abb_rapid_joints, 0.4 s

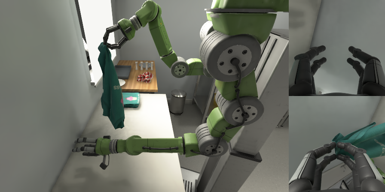R joints -17 -8 82 81 152 119 -47, 561 8 569, 73 46 -52, -44 -27 -86, 0, tips 19 -8 144, 18 7 144, -18 7 144, -18 -8 145. L joints 12 -28 27 81 125 3 79, 568 309 161, 95 24 -20, 7 45 89, 59, tips 18 37 146, 18 -37 147, -18 -37 147, -18 37 147. Torso joints 828. Base. Camera 158 609 711, 28 -80 -53, -94 -33 1
T_ROB_R: MoveAbsJ [-17.0,-7.7,82.2,80.6,152.4,119.5,-46.7], vmax, fine, tool0;
T_ROB_R: g_MoveTo 0.0;
T_ROB_R: Set_thumb [18.9,-7.8,144.4];
T_ROB_R: Set_index [18.4,7.1,144.4];
T_ROB_R: Set_middle [-18.4,7.2,144.2];
T_ROB_R: Set_ring [-18.4,-8.1,144.7];
T_ROB_L: MoveAbsJ [11.7,-27.6,27.5,80.6,124.8,3.4,78.9], vmax, fine, tool0;
T_ROB_L: g_MoveTo 58.6;
T_ROB_L: Set_thumb [18.4,37.3,146.5];
T_ROB_L: Set_index [18.4,-37.3,146.8];
T_ROB_L: Set_middle [-18.4,-37.3,146.8];
T_ROB_L: Set_ring [-18.4,37.3,146.6];
Set_torso [828.3];
Set_base [0.0,0.0,0.0];

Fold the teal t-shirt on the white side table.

T_ROB_R: MoveAbsJ [-17.0,-7.7,82.2,80.6,152.5,119.4,-46.7], vmax, fine, tool0;
T_ROB_R: Set_thumb [18.9,16.2,129.4];
T_ROB_R: Set_index [18.4,-27.5,119.7];
T_ROB_R: Set_middle [-18.4,-26.9,120.6];
T_ROB_R: Set_ring [-18.4,27.8,120.4];
T_ROB_L: MoveAbsJ [15.7,-24.6,22.5,79.5,119.7,-8.3,75.2], vmax, fine, tool0;
T_ROB_L: g_MoveTo 59.2;
T_ROB_L: Set_thumb [18.4,37.5,146.5];
T_ROB_L: Set_index [18.4,-37.2,146.8];
T_ROB_L: Set_middle [-18.4,-37.6,146.8];
T_ROB_L: Set_ring [-18.4,37.7,146.7];
Set_base [0.1,0.1,0.0];
